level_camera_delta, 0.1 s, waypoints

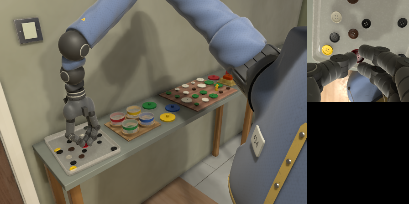R -271 523 762, -1 100 1, 71 0 71, 0, tips 0 -12 177, 15 10 178, -15 10 178. Base. Camera 612, -1 44 90, 100 3 0

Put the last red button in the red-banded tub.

R524487568500485500501t500505498i500496499m500496498 B500500500
